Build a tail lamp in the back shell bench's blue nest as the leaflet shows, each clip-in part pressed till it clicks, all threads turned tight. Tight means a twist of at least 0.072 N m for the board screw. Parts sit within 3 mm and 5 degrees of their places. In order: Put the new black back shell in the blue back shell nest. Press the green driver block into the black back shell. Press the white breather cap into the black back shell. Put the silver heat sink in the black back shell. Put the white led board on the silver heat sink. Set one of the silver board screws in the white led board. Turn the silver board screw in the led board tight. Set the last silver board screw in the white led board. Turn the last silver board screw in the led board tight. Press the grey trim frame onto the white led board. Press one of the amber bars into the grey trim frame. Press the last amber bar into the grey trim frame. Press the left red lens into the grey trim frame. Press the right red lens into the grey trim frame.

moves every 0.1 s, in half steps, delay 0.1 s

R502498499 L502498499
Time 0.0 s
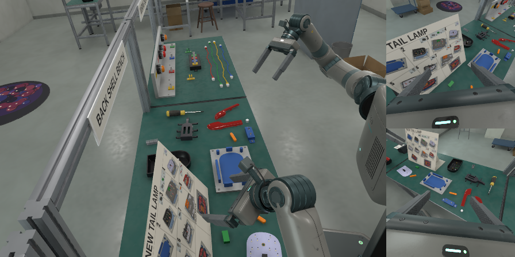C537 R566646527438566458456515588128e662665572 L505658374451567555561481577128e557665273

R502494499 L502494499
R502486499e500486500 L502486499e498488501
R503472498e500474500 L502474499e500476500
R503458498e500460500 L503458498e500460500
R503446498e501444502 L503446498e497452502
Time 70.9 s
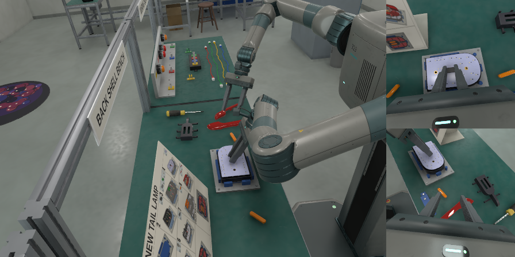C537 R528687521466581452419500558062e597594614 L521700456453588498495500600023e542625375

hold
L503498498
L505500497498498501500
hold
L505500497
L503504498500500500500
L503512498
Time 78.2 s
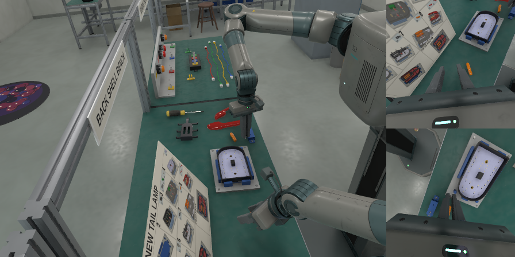C537 R539692479500600501408501461008e541592560 L524687379462581545576500565040e605594296

R453498374498396501500
R452508375498396501500
R453516377498400501500e477522377
R458532395498412501500
R467548418498430501500
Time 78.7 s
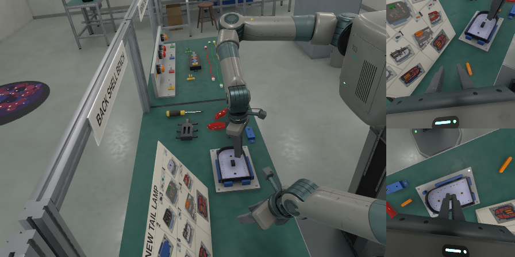C537 R527694451501600500463501407008e533593532 L524687379462581545576500565040e605594296

R482552454498458501500
R492544481
R499526498
R502512503
hold
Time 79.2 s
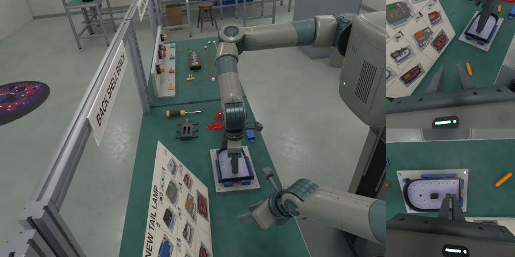C537 R524703442501600500487500401008e532601520 L524686380462581545576500565040e605594296

hold
hold
hold
hold
R502498506500500503500
R501500509
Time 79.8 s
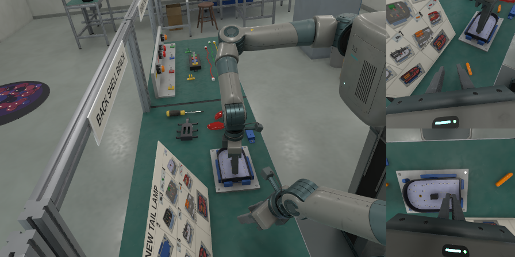C537 R524703442500600500487500401008e532601520 L524687379462581545576500565040e605594296

hold
hold
R501502502
R501506502
R501508502
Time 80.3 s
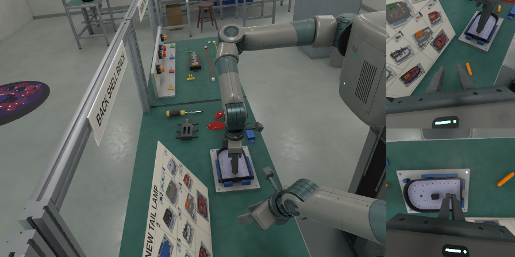C537 R524704443499600500487500401008e532601520 L524687379462581545576500565040e605594296

R502508503
hold
hold
hold
R503502500
R503506500
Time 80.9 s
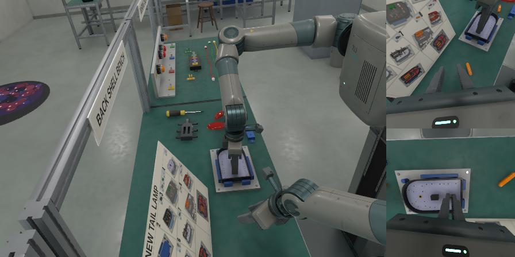C537 R524705443499600500487500401008e532602520 L524687379462581545576500565040e605594296

R503508500
R501506502
R501504502
R502502503500506500500
R502500503500546500500
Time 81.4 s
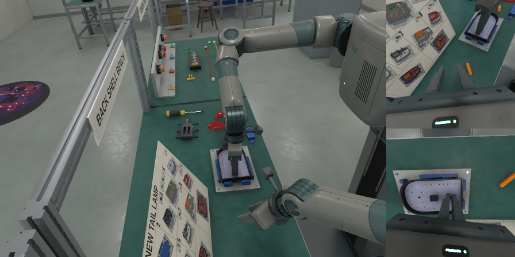C537 R524707443499600500487500401008e532603520 L524687379462581545576500565040e605594296

R502498503500590500500e500504497
R504498502500620500500
R503498500498630501500
R503498500498632501500
R501498502497632500500e500510500
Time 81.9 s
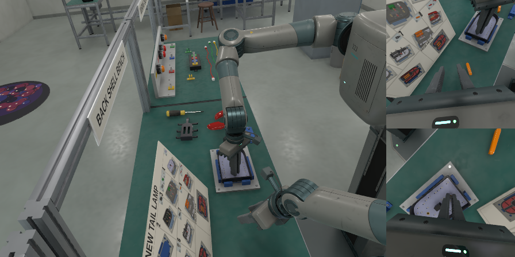C537 R524707443499600500423500436008e532604520 L524687379462581545576500565040e604594296

R501498502497634500500
R501498502498634501500
R501498502500634500500
R501498502498632501500
R501498502498632501500e501508504
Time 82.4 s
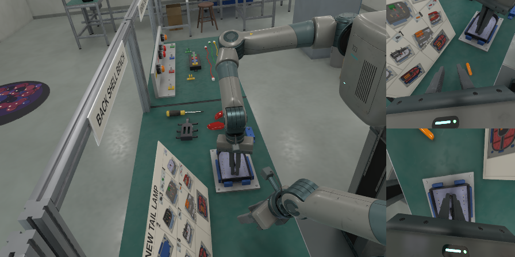C537 R524707443500600500406500534008e532606521 L524687379462581545576500565040e605594296

R502498503498634501500
R502498503500634500500
R501498502500634500500
R501498502498634501500e501512502
R501498502498634501500
